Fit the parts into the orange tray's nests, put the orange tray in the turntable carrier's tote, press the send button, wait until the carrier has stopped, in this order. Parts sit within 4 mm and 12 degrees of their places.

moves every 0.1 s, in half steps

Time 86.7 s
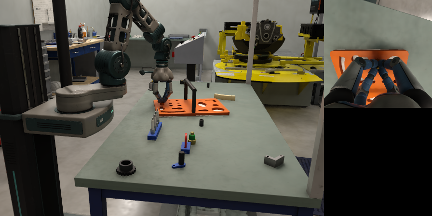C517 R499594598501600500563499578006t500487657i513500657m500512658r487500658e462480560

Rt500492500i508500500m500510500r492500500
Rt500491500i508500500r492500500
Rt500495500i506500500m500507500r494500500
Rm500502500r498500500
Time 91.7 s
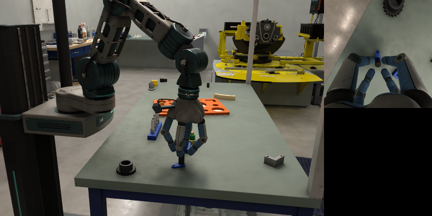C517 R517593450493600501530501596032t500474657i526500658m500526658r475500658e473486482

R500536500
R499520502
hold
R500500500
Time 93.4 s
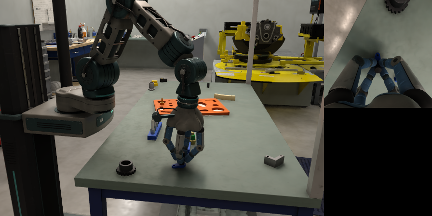C517 R517598450493600500529502596013t500483657i516500658m500515657r484500657e475487480

Ri478500487m500478487
Rr521500488
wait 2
R500480500
R500460500
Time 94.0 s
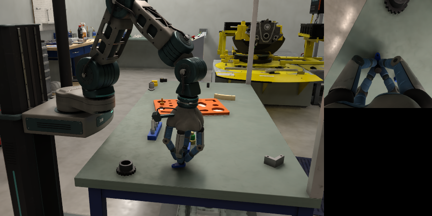C517 R516597450493600501529502596012t500483656i515500657m500514657r484500657e474487481

R502434501
R500422503
R501430508500502500500
R503450515
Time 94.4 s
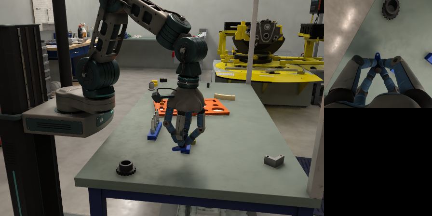C517 R517582451494600500530502595012t500483656i515500657m500514657r484500657e468483485

R510466533500502500500
R517474554500504500500
R524484583502506501500
R530494605502510501500
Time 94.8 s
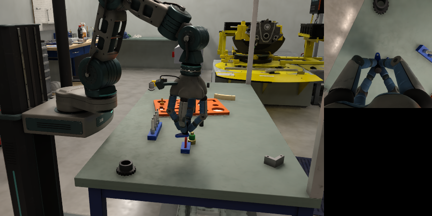C517 R519577459494600500532502595012t500483656i515500657m500514657r484500657e466481492

R534500616500510500500
R534500618500510500500
R533500617500510500500
R534500616502510501500
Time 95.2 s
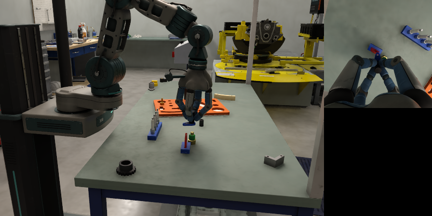C517 R527577486494600500540502592012t500483656i515500657m500514657r484500657e469480503

R534498618502510501500
R534500618500510500500
R533500617500510500500
R533500617501510498500
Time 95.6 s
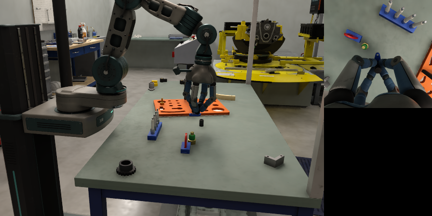C517 R534577507493600501546503589012t500483656i515500657m500514657r484500657e474480514

R534500616503510500500
R536500617503508500500
R536500617500508500500
R533500617500510500500
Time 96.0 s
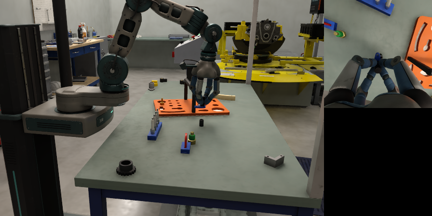C517 R542577535493600502553502585012t500483656i515500657m500514657r484500657e481483525

R533500617501510498500
R534500616501510498500
R534500616501510498500
R533500614501510498500
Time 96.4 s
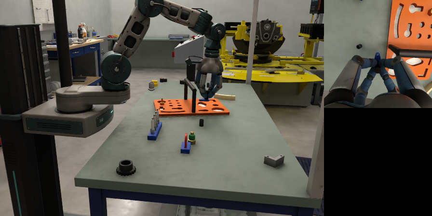C517 R549577559493600502559502581012t500483656i515500657m500514657r484500657e489487538

R528508598501508498500
R522520578501506498500
R514542547
R505560519
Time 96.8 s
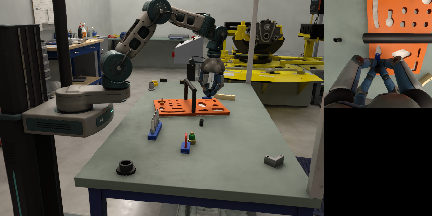C517 R554581576494600502563502578012t500483656i515500657m500514657r484500657e495493548

R493556502
R487540497i478499487m500479488r521499488
R490518497
R497506498
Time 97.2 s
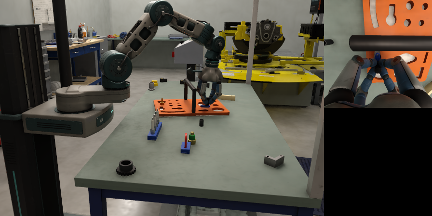C517 R552590576494600503562502578012t500483656i515500657m500514657r484500657e496494549

hold
hold
hold
R493510499
R488522499497498500500
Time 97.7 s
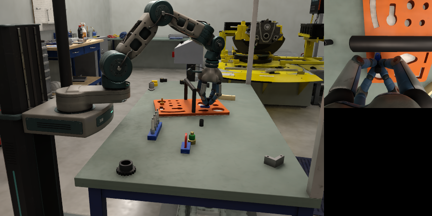C517 R552591576494600503562501578012t500483656i515500657m500515657r484500657e496494549

R488520499
R496512502500500500500i478499486r521499488
R500506500
R498506499
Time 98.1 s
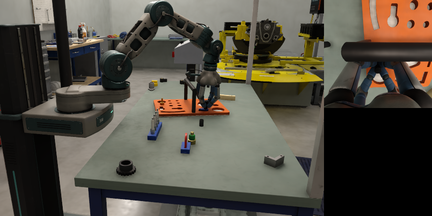C517 R551594576494600502562502578012t500483656i515500657m500514657r484500657e496495550

R500512500
R500516500
R500512500
hold
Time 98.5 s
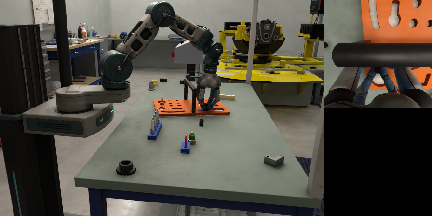C517 R551597576494600502562502578012t500483656i515500657m500514657r484500657e497496550

hold
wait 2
Rt500506497i488499494m500489494r511499494
Rt500499500i501500500m500499500r501500500
Rt500498500i502500500m500502500r498500500
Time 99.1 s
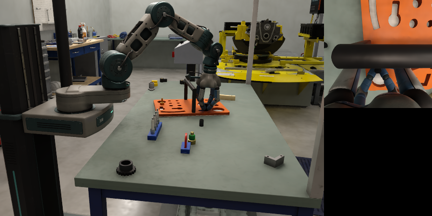C517 R551597576494600502562502578014t500482657i517500657m500515658r483500657e497496550

Rt500496500i504500500m500504500r496500500
Rt500492500i508500500m500510500r491500500
Rt500492501i509500500m500511500r491500500
Rt500496501i506500500m500507500r494500500
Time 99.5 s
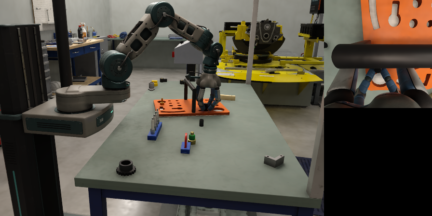C517 R551597576494600502562502578029t500475657i523500657m500523658r477500657e497496550

hold
hold
hold
R506482499t500489500i511500500m500511500r489500500
R512460501
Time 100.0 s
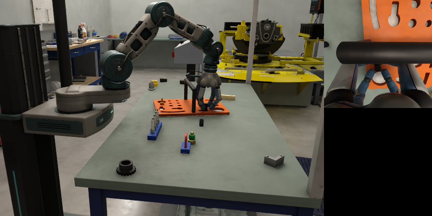C517 R552594576494600502562502578041t500470658i530500657m500530658r470500657e497495550

R517434501
R517418498500500497500m500504500
R502406484501500488500
R483400464506500479500
